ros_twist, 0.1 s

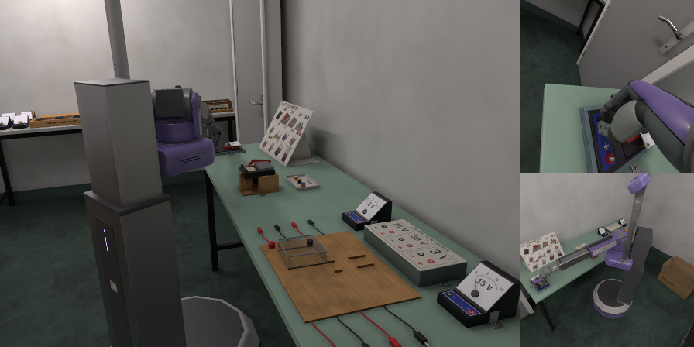R 661 568 43, -1 0 -100, 94 33 -1, 13, tips 15 33 121, 24 61 122, 6 62 123, -8 29 65, -17 31 56. Base. Camera -777 -1274 606, 67 68 -31, 71 -71 -4

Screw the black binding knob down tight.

twist: {linear: {x: 0.011, y: -0.002, z: -0.001}, angular: {x: 0.00, y: -0.05, z: -1.64}}
gripper: {position: 0.000}
thumb: {thumb_x: 0.000, thumb_y: 0.000, thumb_z: 0.000}
index: {index_x: 0.000, index_y: 0.000, index_z: 0.000}
middle: {middle_x: 0.000, middle_y: 0.000, middle_z: 0.000}
ring: {ring_x: 0.000, ring_y: 0.000, ring_z: 0.000}
little: {little_x: 0.000, little_y: 0.000, little_z: 0.000}
cmd_vel: {linear: {x: 0.000, y: 0.000}, angular: {z: 0.00}}
